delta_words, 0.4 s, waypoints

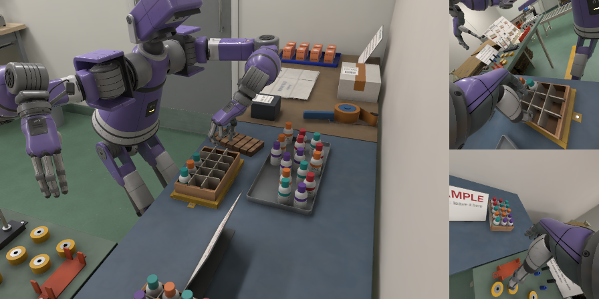R -379 467 647, 0 100 0, 40 0 -92, 96, tips 15 -12 123, 21 106 124, 4 106 125, -13 107 122. L -15 604 1025, -1 100 -1, 89 2 46, 37, tips 15 -21 125, 24 -73 126, 6 -73 126, -10 -41 64. Base. Camera 741, -1 53 85, 100 2 0

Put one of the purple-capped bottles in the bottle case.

R right 0 L right 156 down 1 away 39 tipaway 1 ccw 20 tipright 1 close 1t500499500i500500500m500500500r500501502 B500500500
